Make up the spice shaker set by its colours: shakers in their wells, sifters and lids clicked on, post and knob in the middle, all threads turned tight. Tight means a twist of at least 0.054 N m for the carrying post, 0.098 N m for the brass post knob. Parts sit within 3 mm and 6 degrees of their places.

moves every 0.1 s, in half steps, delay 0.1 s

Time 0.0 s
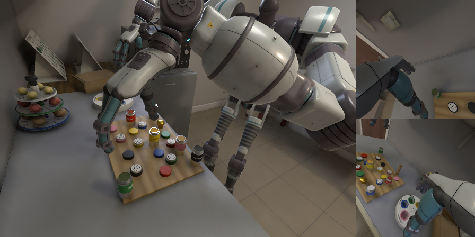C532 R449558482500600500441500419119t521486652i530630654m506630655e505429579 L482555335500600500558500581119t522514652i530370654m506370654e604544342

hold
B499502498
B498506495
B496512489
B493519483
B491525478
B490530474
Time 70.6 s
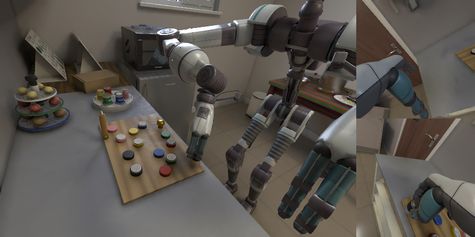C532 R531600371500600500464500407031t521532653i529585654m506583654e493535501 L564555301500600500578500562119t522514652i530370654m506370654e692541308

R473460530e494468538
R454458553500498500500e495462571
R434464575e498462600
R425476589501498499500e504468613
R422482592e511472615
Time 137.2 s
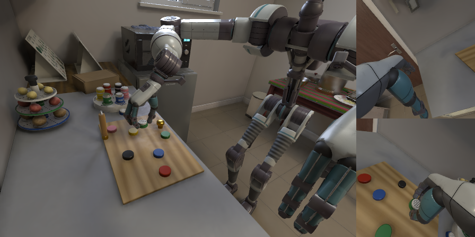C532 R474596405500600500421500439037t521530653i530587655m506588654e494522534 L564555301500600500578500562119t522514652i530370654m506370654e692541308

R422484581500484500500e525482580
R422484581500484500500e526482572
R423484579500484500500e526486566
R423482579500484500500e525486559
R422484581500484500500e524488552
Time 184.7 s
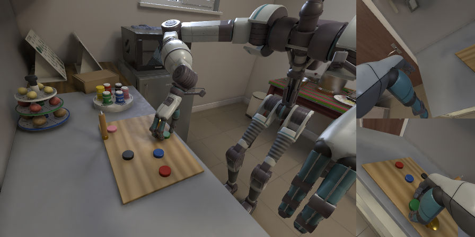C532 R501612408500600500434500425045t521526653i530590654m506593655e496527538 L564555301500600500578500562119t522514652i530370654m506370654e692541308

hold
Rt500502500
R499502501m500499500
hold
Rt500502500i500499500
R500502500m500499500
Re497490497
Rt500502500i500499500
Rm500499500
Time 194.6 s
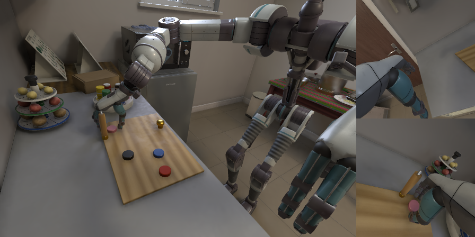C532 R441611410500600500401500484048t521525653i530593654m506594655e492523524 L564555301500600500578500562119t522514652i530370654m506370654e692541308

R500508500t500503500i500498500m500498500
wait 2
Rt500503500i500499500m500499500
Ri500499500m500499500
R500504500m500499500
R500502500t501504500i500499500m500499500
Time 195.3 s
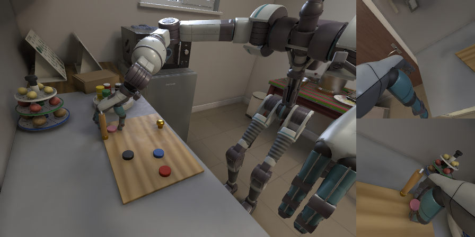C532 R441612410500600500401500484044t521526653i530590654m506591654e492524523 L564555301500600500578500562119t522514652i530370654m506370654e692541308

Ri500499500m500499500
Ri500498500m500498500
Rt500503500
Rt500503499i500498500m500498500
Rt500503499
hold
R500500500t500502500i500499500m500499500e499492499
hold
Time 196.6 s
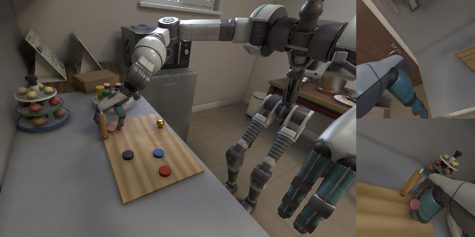C532 R441612410500600500401500484037t521530653i530588655m506587654e492523523 L564555301500600500578500562119t522514652i530370654m506370654e692541308

R500498500i500497500m500498500
R500494500t500503499
R500486500t500504499i500497499
R500478500
R498460504
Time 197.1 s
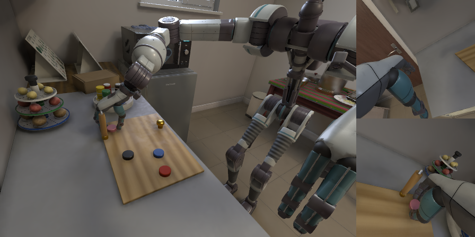C532 R441610410500600500401500484036t521530653i530587655m506587655e492523524 L564555301500600500578500562119t522514652i530370654m506370654e692541308

R498438513
R496424534e505464544
R498428562e512462568
R497444588501496499500e521472590
R496462605e527480600
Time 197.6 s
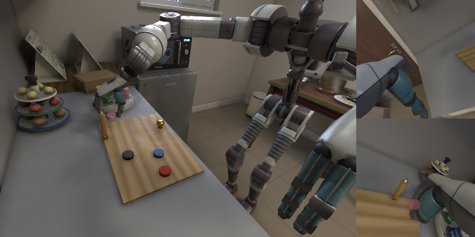C532 R441596417499600500401499484036t521530653i530587654m506587655e493516532 L564556300500600500578500562119t522514652i530370654m506370654e692541308

R493472610499496499500e534484605
R494480612499496499500e540492605
R493476610500496500500e543490599
R495478609501496499500
R496478610501496499500
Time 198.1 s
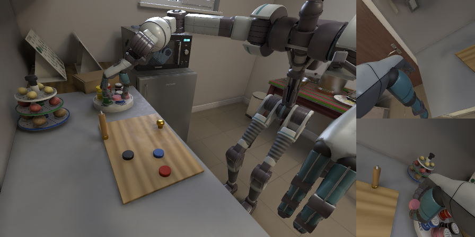C532 R439588444499600499402499480036t521530653i530587654m506587655e502513558 L564555301500600500578500562119t522514652i530370654m506370654e692541308

R495476609501496499500
R493482607500496500500
R496490602499496499500
R497502588
R496514566501498499500
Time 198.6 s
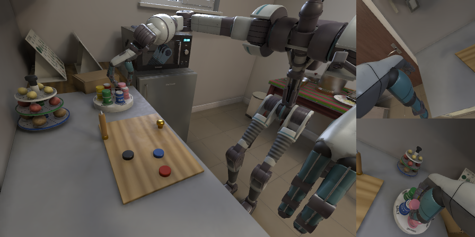C532 R438583471500600500403499477036t521530653i530587654m506587655e516512580 L564555301500600500578500562119t522514652i530370654m506370654e692541308

R497524541
R496522520
R498516507
hold
R500504500
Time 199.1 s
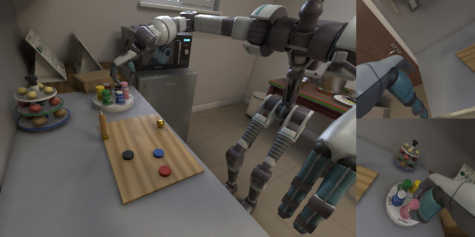C532 R438587481500600500403500476036t521530653i530587654m506587655e521513586 L564555301500600500578500562119t522514652i530370654m506370654e692541308

hold
hold
hold
R501504499
R501510499t501504500m500498499
R503518500
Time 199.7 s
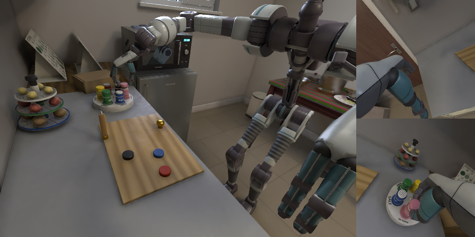C532 R438588481500600500403500476036t521530653i530587654m506587655e521513586 L564555301500600500578500562119t522514652i530370654m506370654e692541308

R500520500
R500516500
R500510500
R500506500
hold
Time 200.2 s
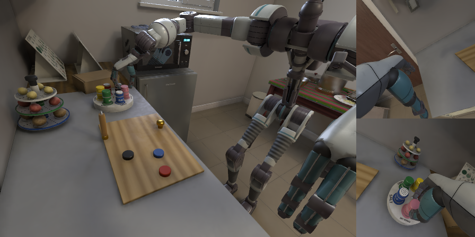C532 R438592481500600500403500476036t522530654i530587654m506586654e520514586 L564555301500600500578500562119t522514652i530370654m506370654e692541308

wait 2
Rt500502500i500499500m500499500
Rt501500500i500500501m500499500
Rt500499500i500501500m500501500
hold
Rt500499500i500501500m500502500
Rt500499500i500502500m500502500
Rt500495500i500505500m500505500
Ri500504500m500504500
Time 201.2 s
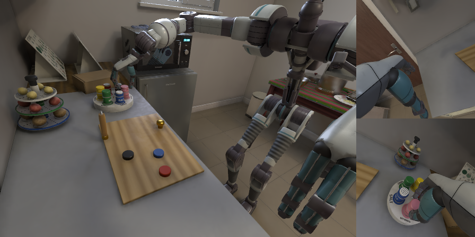C532 R438592481500600500403500476040t522528654i530588655m506588654e520514586 L564555301500600500578500562119t522514652i530370654m506370654e692541308

Ri500502500
hold
R500494500t500498499i500501500m500502500
R503482497t500497499i500503500m500503500
R511470482500498500500t500498500
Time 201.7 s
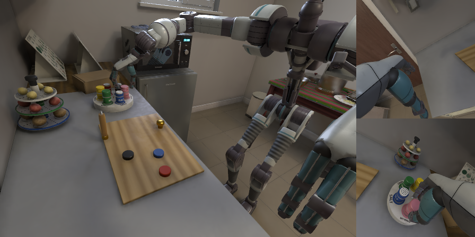C532 R438592481500600500403500476049t521523653i530593655m506593654e520514586 L564555301500600500578500562119t522514652i530370654m506370654e692541308

R523464457500494500500e486488485
R535472429500490500500
R544488410500488500500
R552506400500486500500
R552512397500486500500
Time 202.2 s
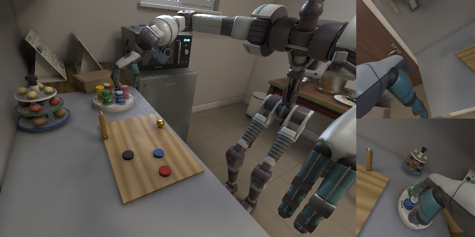C532 R446586466500600500405500469053t521521653i530595655m506595654e517512581 L564555301500600500578500562119t522514652i530370654m506370654e692541308

R553514399500486500500e458504440
R553514399500484500500e458500438
R553514399500484500500e459500432
R553516399499486499500e460502431
R553514399499486499500
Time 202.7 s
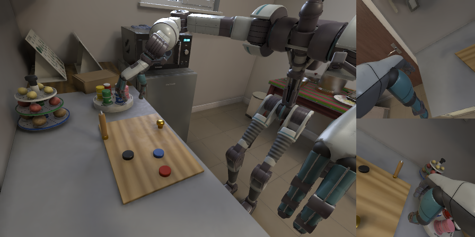C532 R459589440500600500410500457053t521521653i530595655m506595654e506513566 L564555301501600500578500562119t522514652i530370654m506370654e692541308

R555516400500486500500
R553514399500484500500
R553514399500484500500e468506415
R552514400499486499500e471504413
R553512399497486500500e475508411
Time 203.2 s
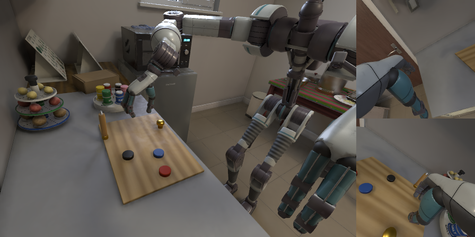C532 R473593415500600501416500446053t521521653i530595655m506595654e497515545 L564555301501600500578500562119t522514652i530370654m506370654e692541308

R553516399500486500500e478514409
R553514399499484501500e481510406
R553514399500484500500
R553516401500486500500
R553512399497486500500e494512405
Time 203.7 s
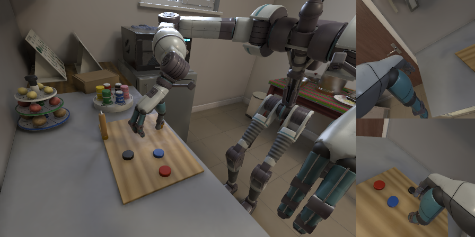C532 R486597389500600501424501435053t521521653i530595655m506595654e491517521 L564556301501600500578500562119t522514652i530370654m506370654e692541308

R553516401497486500500e498512404
R552514403499486501500e502512405
R549518408500486500500e505516408
R541520421500488500500e507516422
R532526438500492500500e508518438
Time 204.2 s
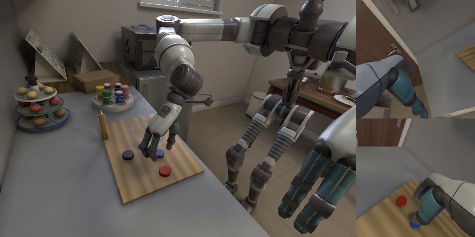C532 R499601365500600501432501426053t521521653i530595655m506595654e491521497 L564555301501600500578500562119t522514652i530370654m506370654e692541308

R521522458497496500500e507516461
R512520481
R503514494
R500508500
hold
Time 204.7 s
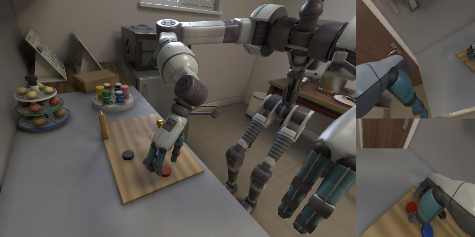C532 R503606357500600500434500425053t521521653i530595655m506595654e493524487 L564555301500600500578500562119t522514652i530370654m506370654e692541308

hold
hold
R500500500
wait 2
R500506500
R500514500t500503500i500498500m500498500
R499524501t500502500i500499500m500499500
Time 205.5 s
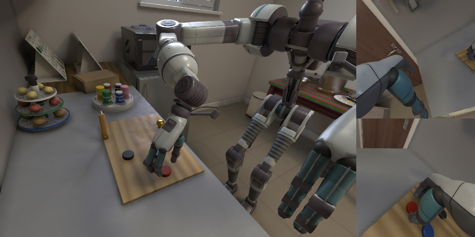C532 R503607357500600500434500425053t521522653i530595655m506595654e493525487 L564555301500600500578500562119t522514652i530370654m506370654e692541308

R499530501t500505500i500497500m500499500
R500526500t500501500i500499500m500499500
R500518500t500501500
Rt500503500i500498500m500498500
hold
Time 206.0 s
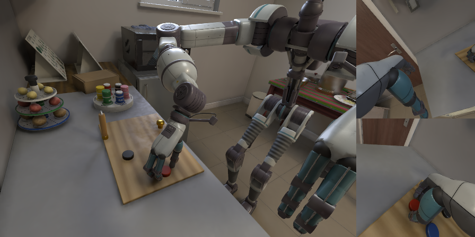C532 R503612357500600500434500425047t522525653i530592655m506593654e493528487 L564555301500600500578500562119t522514652i530370654m506370654e692541308

Rt500504499i500498500
Rt500504499i500498500m500498500
Ri500498500
hold
R501504501t500502500m500499500
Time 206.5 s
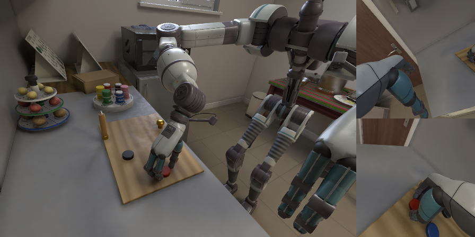C532 R503612357500600499434500425040t522529653i530589655m506590654e493529487 L564555301500600500578500562119t522514652i530370654m506370654e692541308

Ri500498500
R501502501
Rm500499500
R500502500t500502500
Rm500499500
Ri500498500
Rm500499500
R500500500t500502500i500497500
R500496500m500499500
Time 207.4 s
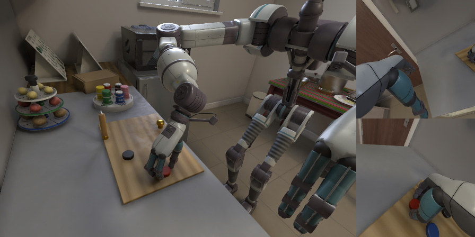C532 R503612357500600499434500425037t522531653i530588655m506588654e493529487 L564555301500600500578500562119t522514652i530370654m506370654e692541308

R499490501t500503500i500497499m500499500e499486499
R497482503
R494472508t500504499m500499500
R481464529500506500500
R463456551500512500500
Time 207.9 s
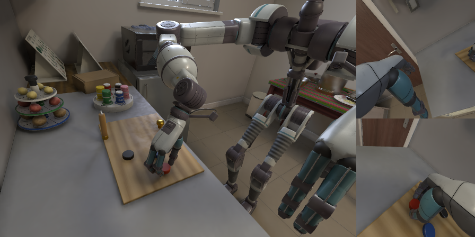C532 R502608358500600500434500425036t521531653i530587654m506587654e493526488 L564555301500600500578500562119t522514652i530370654m506370654e692541308

R448462573500516500500e490474569
R440470586501518499500e491474579
R436476592501522499500e496480583
R434480591501522499500e500488582
R434480591501522501500e503484582
